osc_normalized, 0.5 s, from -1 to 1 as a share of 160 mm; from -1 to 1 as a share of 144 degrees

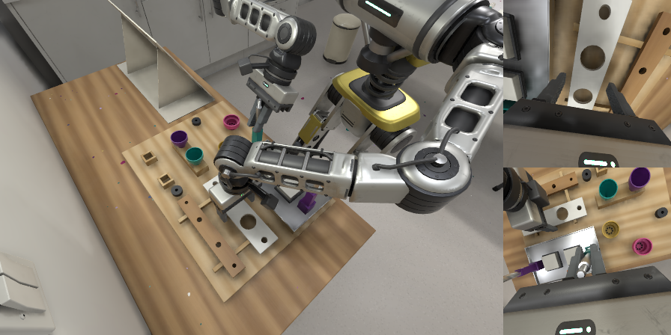R 414 19 968, 41 6 -91, 14 -99 0, 13. L 526 145 845, 0 0 -100, 98 21 0, 76. Base. Camera 627 380 1398, -28 -49 -83, -89 46 3

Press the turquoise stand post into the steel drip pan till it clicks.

[0.007, 0.013, -0.100, 0.003, -0.001, 0.000, 1.00, 0.000, 0.000, 0.000, 0.000, 0.000, 0.000, -0.38, 0.000, 0.000, 0.000]
